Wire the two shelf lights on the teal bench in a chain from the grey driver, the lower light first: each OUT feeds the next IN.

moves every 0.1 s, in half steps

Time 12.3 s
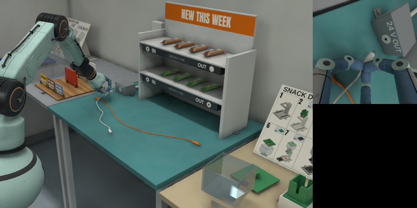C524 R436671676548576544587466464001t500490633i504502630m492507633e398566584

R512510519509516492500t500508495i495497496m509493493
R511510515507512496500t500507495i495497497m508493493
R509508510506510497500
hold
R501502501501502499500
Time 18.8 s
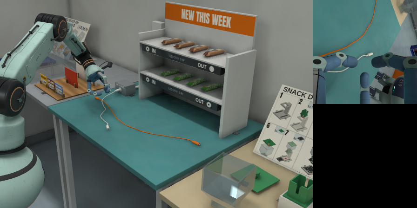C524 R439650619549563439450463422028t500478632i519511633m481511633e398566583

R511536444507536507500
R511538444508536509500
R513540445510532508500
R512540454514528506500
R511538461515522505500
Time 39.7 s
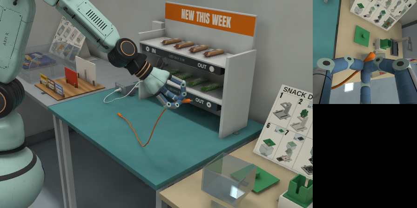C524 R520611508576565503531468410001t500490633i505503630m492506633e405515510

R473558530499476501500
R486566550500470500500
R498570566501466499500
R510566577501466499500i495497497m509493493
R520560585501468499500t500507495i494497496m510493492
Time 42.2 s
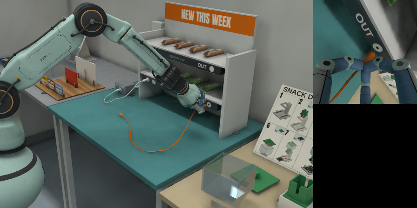C524 R547645574556571543581465453001t500490633i505502630m492506634e446548528

R511498509
R508500506
R508500506
R508500509
R508500509
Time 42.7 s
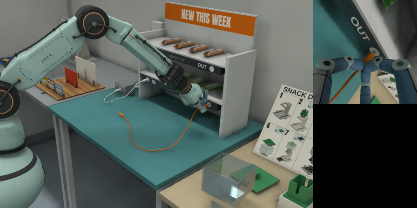C524 R549645576556571543581465453001t500490633i505502630m492506634e447550528

R510498508t500508494i493496495m511492491
R511500509t500509494i492495494m513491490
R512502511t500510493i491495493m514491488
R515500514i490495493
R516500515
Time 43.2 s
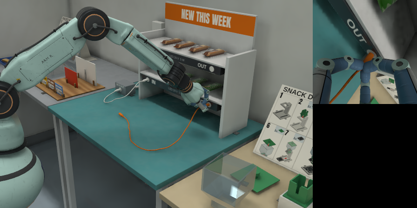C524 R551645577556571543581465453001t500489633i504502630m492506634e448551529

hold
R507500507
R503500503
R497500500
R495500497
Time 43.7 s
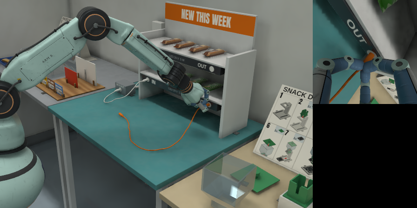C524 R551645577556571543581465453001t500490633i504502631m492506634e448551529

R495500497
Ri491495493m514491489
Rt500511492i490494492m515490487
hold
hold
hold
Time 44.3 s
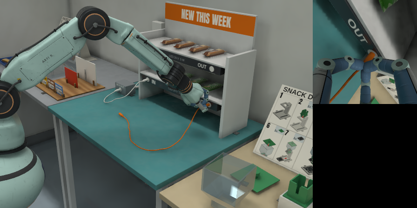C524 R551645577556571543581465453000t500490634i504502631m492506634e448551529

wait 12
Rt500510493i491495493m513490488
Rt500508495i493496495m511492491
Ri494497495m510492491
Rt500503496i499500498m505495494
R499500499t500497498i506504500m498499497
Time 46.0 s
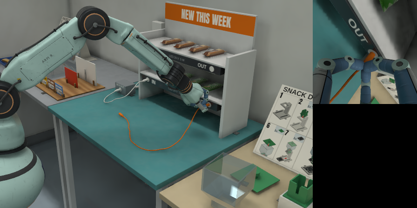C524 R550645577556571543581465453001t500490633i505503631m492507634e448551529

Rt500494499i509505501m494501498
Rt500494500i508505502m493502499
Rt500495501
Rt500498500m498501500
hold
R499496499t500501500
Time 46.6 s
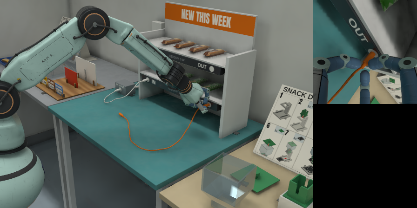C524 R550645576556571543581465453016t500483632i513508632m486508632e447550529

R493490495503498500500
R486482488504496499500t500495500i506503500m495503500
R478472482506494495500t500494500
R469464477507490493500
R455462476509484492500
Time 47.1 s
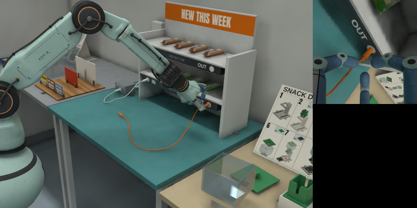C524 R545639573556567549582464455026t500479633i518510632m482511632e444544525

R446466482509480492500
R439476493509474492500
R433486506507470493500
R430498518507466493500
R431504525506464495500
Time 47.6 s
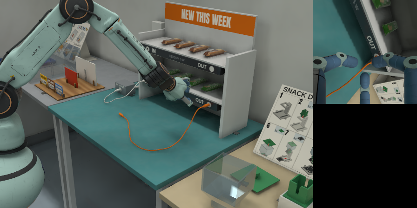C524 R528633573547559566588460473028t500478633i519511632m481511632e437536521

R432510529504462496500
R433514530504462496500
R435518532503462497500
R434520535501462499500
R436522533500462500500
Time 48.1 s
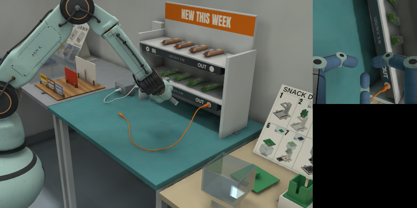C524 R509637581523555580590457503028t500478633i519511632m481511632e438537521

R437522532500462500500
R436524533497462500500
R437526535496464501500
R439528536496464501500
R439530536493464501500
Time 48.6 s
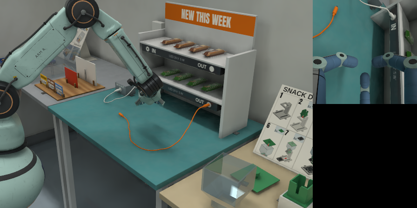C524 R491643591495557582584458534028t500478633i519511632m481511632e441541526

R438534539492464500500
R440536541490464498500
R441542542487466498500
R445544541486468496500
R450546543485470495500
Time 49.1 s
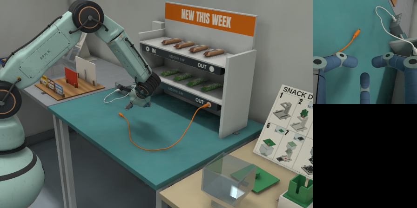C524 R474654602471565570567462564028t500478633i519511632m481511632e441547535

R457544539483476493500
R467542535485482492500
R474536528485486492500
R480530523488490492500
R486522518492494494500
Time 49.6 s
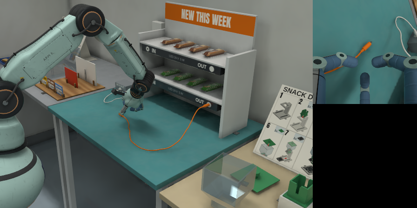C524 R465665610465576555552467579028t500478633i519511632m481511632e440551545

R494512508
hold
R501498499500500500500
R500498500
hold
